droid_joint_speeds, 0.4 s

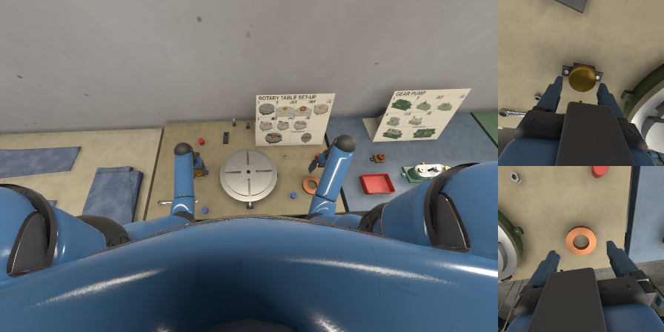R joints 26 3 107 0 -110 -26, 409 -374 147, 0 0 -100, 0 -100 0, 94. L joints 7 6 85 0 -91 -7, 469 264 47, -1 0 -100, 0 -100 0, 67. Torso joints 845. Base. Camera 91 -3 899, 42 -2 -91, -5 -100 0

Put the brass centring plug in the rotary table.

[0.00, 0.00, 0.00, 0.00, 0.00, 0.00, 0.00, 0.00, 0.00, -0.01, 0.00, 0.01, 0.00, 0.28, 0.000, 0.000, 0.000, 0.000]
